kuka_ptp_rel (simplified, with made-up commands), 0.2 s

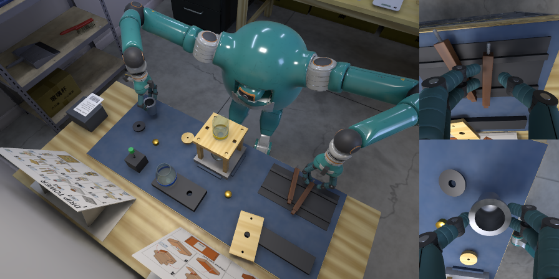R joints 124 119 -83 128 110 -92 -149, 358 -394 114, 0 0 -100, -100 -8 0, 49, tips 0 -33 145, 12 32 146, -12 33 147. L joints 128 103 -94 124 -80 75 119, 453 323 78, 16 -6 -98, 31 95 0, 24, tips 0 21 146, 12 -20 147, -12 -20 147. Torso joints 358. Base. Camera 913 129 943, -48 -22 -85, -37 93 -3

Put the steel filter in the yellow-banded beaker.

R: PTP_REL {A1 2.52, A2 -5.38, A3 4.75, A4 -0.92, A5 3.85, A6 -4.34, A7 6.68}
R: GRIP(33.8)
L: PTP_REL {A1 0.03, A2 0.01, A3 0.02, A4 0.07, A5 -0.01, A6 0.03, A7 0.07}
L: GRIP(24.5)
